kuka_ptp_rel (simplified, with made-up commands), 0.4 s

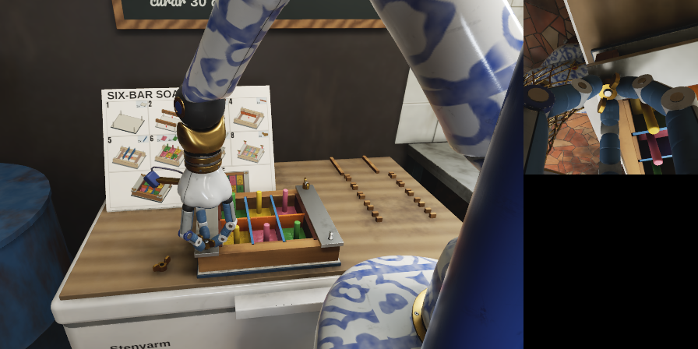R joints -73 31 -27 113 21 39 77, 327 335 943, 2 2 -100, 73 -69 0, 14, tips 0 -17 147, 12 7 146, -12 6 146. Torso joints 585. Base. Camera -184 301 1336, 88 -11 -46, -12 -99 1

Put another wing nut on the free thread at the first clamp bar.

PTP_REL {A1 -5.81, A2 1.83, A3 -6.66, A4 -0.12, A5 4.72, A6 1.26, A7 24.76}
GRIP(26.7)
SET_thumb({thumb_x 0.0, thumb_y -7.8, thumb_z 0.1})
SET_index({index_x 6.4, index_y 4.6, index_z 0.0})
SET_middle({middle_x -8.9, middle_y 6.5, middle_z 0.3})
